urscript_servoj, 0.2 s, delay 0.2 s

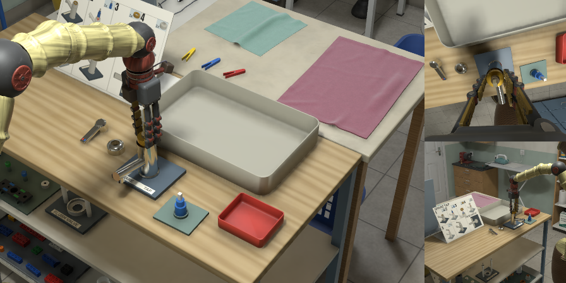R joints -15 15 13 89 0 63 -165, 603 150 147, -1 0 -100, 0 -100 0, 42. Torso joints 71. Camera -201 -964 1299, 51 55 -66, 73 -69 -1
servoj([-0.2558, 0.2648, 0.2202, 1.5525, -0.0001, 1.1043, -2.8845])
rq_move(173)
set_torso([0.071])

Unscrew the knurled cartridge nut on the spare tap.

servoj([-0.2565, 0.2631, 0.2204, 1.5541, -0.0008, 1.1050, -2.8808])
rq_move(144)
